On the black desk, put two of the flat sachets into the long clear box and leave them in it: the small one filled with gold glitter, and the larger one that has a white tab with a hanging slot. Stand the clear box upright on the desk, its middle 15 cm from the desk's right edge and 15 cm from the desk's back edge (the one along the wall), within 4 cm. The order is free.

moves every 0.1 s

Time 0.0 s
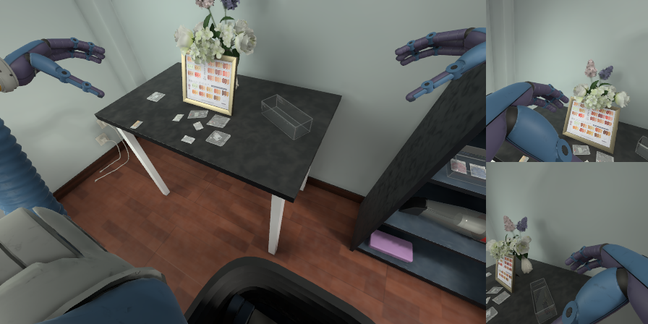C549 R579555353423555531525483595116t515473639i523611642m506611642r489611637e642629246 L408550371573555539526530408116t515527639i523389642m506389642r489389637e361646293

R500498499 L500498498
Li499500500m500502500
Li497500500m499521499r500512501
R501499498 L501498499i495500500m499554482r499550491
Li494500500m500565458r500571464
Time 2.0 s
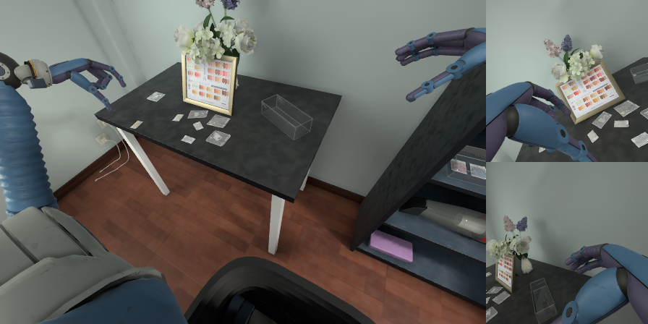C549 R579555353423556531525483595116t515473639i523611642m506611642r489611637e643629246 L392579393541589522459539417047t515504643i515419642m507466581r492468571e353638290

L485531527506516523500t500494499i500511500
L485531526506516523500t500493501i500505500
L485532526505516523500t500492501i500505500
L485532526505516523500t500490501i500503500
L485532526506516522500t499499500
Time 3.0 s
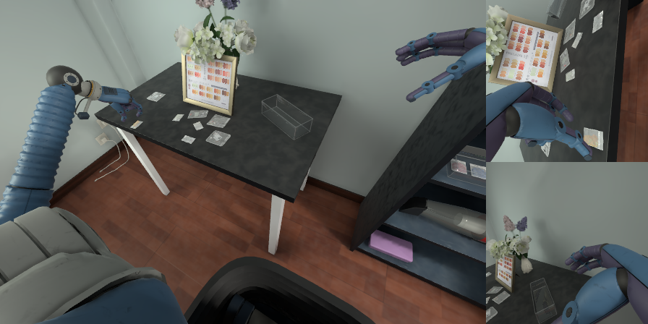C549 R579555353423556531525483595116t515473639i523611642m506611642r489611637e643629246 L374620422484594531409498459028t516491644i515431642m506464580r491468571e341623292

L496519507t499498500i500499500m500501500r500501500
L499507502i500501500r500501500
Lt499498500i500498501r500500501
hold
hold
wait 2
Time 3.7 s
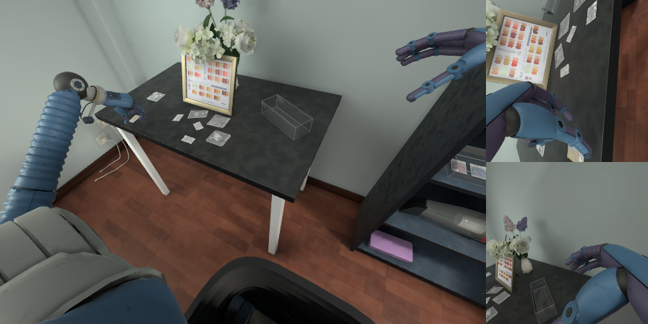C549 R579555353423555531525483595116t515473639i523611642m506611642r489611637e643629246 L373624423484594531409498459027t516489644i515430642m506464580r491469571e341624292

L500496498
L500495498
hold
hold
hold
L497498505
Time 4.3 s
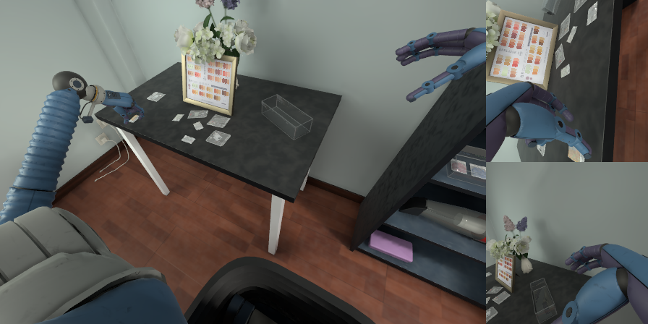C549 R579555353423555531525483595116t515473639i523611642m506611642r489611637e643629246 L373623423484594531409498459027t516489644i515430642m506464580r491469571e341624292

L493499511
L489499517
L488500520
L489499518
L492499513500501500500
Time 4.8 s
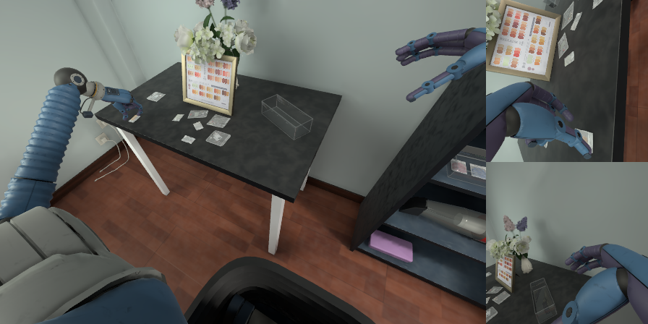C549 R579555353423556531525483595116t515473639i523611642m506611642r489611637e643629246 L367624432484594531409498459027t516489644i515430642m506464580r491469571e341620298

L496498506
hold
L500498499
hold
hold
L499499500
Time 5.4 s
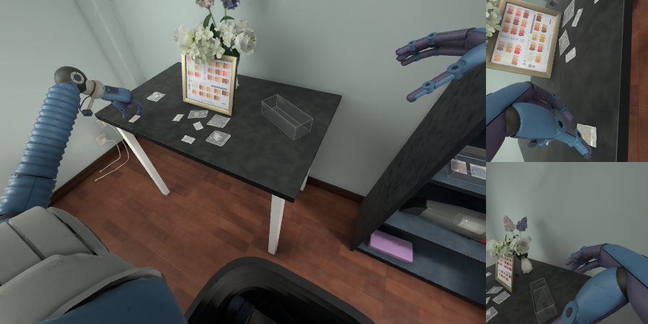C549 R579555353423555531525483595116t515473639i523611642m506611642r489611637e643629246 L366624434485594531408498460027t516489644i515430642m506464580r491469571e341619299

L499501500
L499503501
L499503501501499500500
L498502501
L498502500
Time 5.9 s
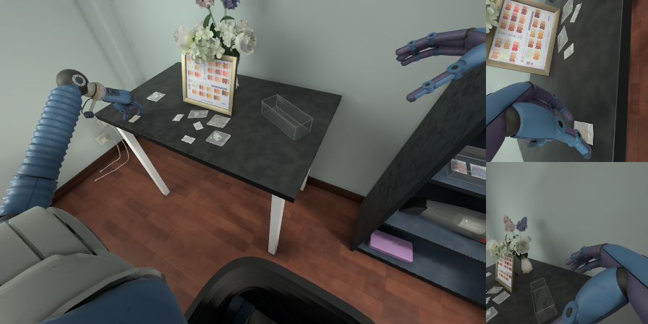C549 R579555353423555531525483595116t515473639i523611642m506611642r489611637e643629246 L365627435484594531409499459027t516489644i515430642m506464580r491469571e341619299

L499502500
L500501499
L501501499
L500501499
L500501499
